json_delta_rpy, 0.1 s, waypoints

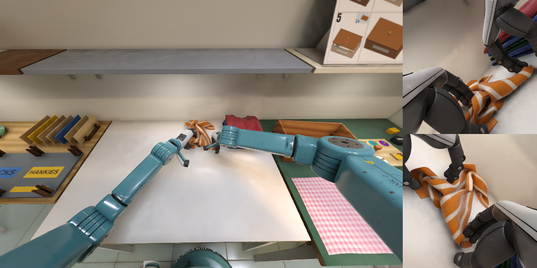R 586 -74 795, 0 0 -100, 99 11 0, 28, tips 15 25 125, 22 68 125, 4 68 125. L 619 48 810, 45 -22 -87, -78 38 -50, 46, tips 15 -16 124, 21 -77 126, 4 -78 126. Base. Head 0 46. Camera 158 0 1338, 70 0 -72, 0 -100 0

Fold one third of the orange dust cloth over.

{"right": {"position": {"x": -0.1, "y": -0.1, "z": -1.1}, "rotation": {"roll": 0.0, "pitch": -0.4, "yaw": 0.0}, "grip": 0.24, "thumb": {"thumb_x": 0.0, "thumb_y": 6.0, "thumb_z": -1.0}, "index": {"index_x": -0.2, "index_y": -4.1, "index_z": 0.0}, "middle": {"middle_x": 0.0, "middle_y": -5.0, "middle_z": 0.0}}, "left": {"position": {"x": 0.6, "y": -0.1, "z": -1.2}, "grip": 0.50, "thumb": {"thumb_x": -0.8, "thumb_y": 3.0, "thumb_z": 0.2}, "index": {"index_x": -0.1, "index_y": 0.5, "index_z": 0.0}, "middle": {"middle_x": 0.0, "middle_y": 0.6, "middle_z": 0.0}}, "base": {"forward": 0.0, "left": -0.1, "turn_left": 0.0}, "head": {"pan": 0.0, "tilt": -0.2}}
